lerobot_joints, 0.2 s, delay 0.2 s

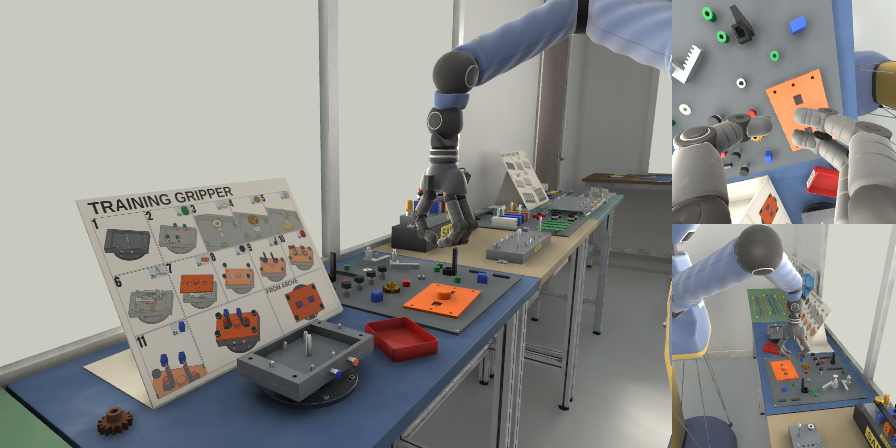R joints 130 47 -133 130 -64 12 7, 587 -275 109, 0 1 -100, -94 34 0, 23, tips 0 -25 158, 15 20 160, -15 20 160. Torso joints 663. Base. Camera 185 646 342, 59 -79 -19, -80 -60 -1
{"j1.pos": 129.5, "j2.pos": 46.5, "j3.pos": -133.0, "j4.pos": 130.5, "j5.pos": -63.7, "j6.pos": 11.9, "j7.pos": 6.9, "grip.pos": 15, "thumb_x.pos": 0.0, "thumb_y.pos": -25.0, "thumb_z.pos": 158.3, "index_x.pos": 15.2, "index_y.pos": 20.2, "index_z.pos": 159.7, "middle_x.pos": -15.2, "middle_y.pos": 20.2, "middle_z.pos": 159.7, "t1.pos": 663.1, "forward.pos": 0.0, "left.pos": 0.0, "turn_left.pos": 0.0}

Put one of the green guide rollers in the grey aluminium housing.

{"j1.pos": 126.6, "j2.pos": 56.1, "j3.pos": -133.4, "j4.pos": 129.3, "j5.pos": -68.7, "j6.pos": 7.5, "j7.pos": -12.5, "grip.pos": 13, "thumb_x.pos": 0.0, "thumb_y.pos": -21.6, "thumb_z.pos": 158.5, "index_x.pos": 15.2, "index_y.pos": 20.7, "index_z.pos": 160.0, "middle_x.pos": -15.2, "middle_y.pos": 20.8, "middle_z.pos": 160.0, "t1.pos": 663.5, "forward.pos": 0.0, "left.pos": 0.0, "turn_left.pos": 0.0}
